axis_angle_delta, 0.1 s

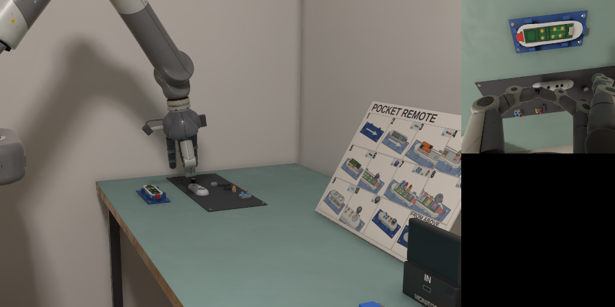R 588 139 64, 14 4 -99, 20 98 7, 6, tips 0 -17 159, 30 108 170, 0 12 161, -30 100 174. Camera 79 -1279 404, 40 90 -19, 91 -41 -1

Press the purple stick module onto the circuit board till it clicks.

position: -5.0 0.3 -0.2; rotation: -0.29 0.14 0.95 4.7; gripper: 0.0; thumb: 0.0 1.1 -0.7; index: 0.0 -0.4 0.3; middle: 0.0 -1.7 -1.0; ring: 0.0 -0.3 0.1
